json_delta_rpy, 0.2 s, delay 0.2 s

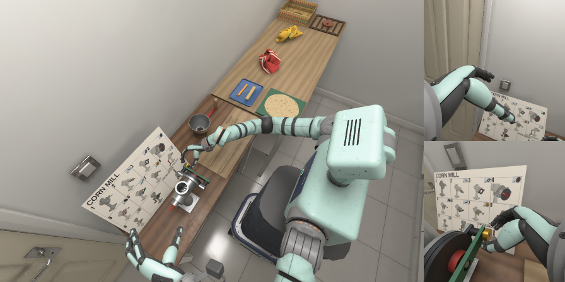R 530 144 175, -5 76 -65, 100 -1 -9, 39, tips 12 14 105, 18 65 105, 4 65 105. L 370 419 515, 61 -61 -50, -77 -60 -22, 81, tips 13 10 103, 18 -89 104, 3 -89 105. Base. Camera 244 391 982, 27 -43 -86, -85 -53 0

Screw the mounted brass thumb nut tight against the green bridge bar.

{"right": {"position": {"x": -1.9, "y": 1.8, "z": -1.3}, "rotation": {"roll": -0.3, "pitch": -16.6, "yaw": 0.0}, "grip": 0.47, "index": {"index_x": 0.0, "index_y": -1.2, "index_z": 0.0}}, "left": {"position": {"x": -0.3, "y": -0.1, "z": 0.1}}}
